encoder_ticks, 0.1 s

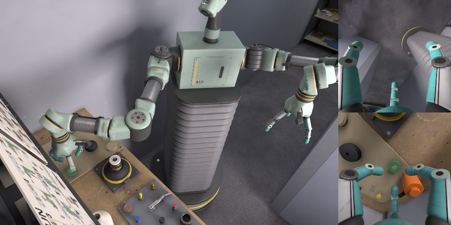R joints 82 14 87 88 59 117 77, 366 -610 86, 0 0 -100, 79 -61 -1, 52, tips 0 -34 135, 29 17 135, -29 17 135. L joints 109 51 -86 118 -114 126 -65, 404 239 262, 0 0 -100, 0 -100 0, 142, tips 0 82 147, 71 -41 147, -71 -41 147. Torso joints 384. Base. Camera 974 -329 929, -71 13 -69, 13 99 5
2980,2204,3034,3045,2717,3379,2929,52,0,-34,135,29,17,135,-29,17,135,3291,2632,1072,3394,745,3480,1308,142,0,82,147,71,-41,147,-71,-41,147,384,0,0,2048

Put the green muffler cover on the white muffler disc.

2932,2227,3041,3009,2775,3371,2960,52,0,-34,135,29,17,135,-29,17,135,3292,2632,1071,3393,745,3480,1308,142,0,82,147,71,-41,147,-71,-41,147,384,0,0,2048
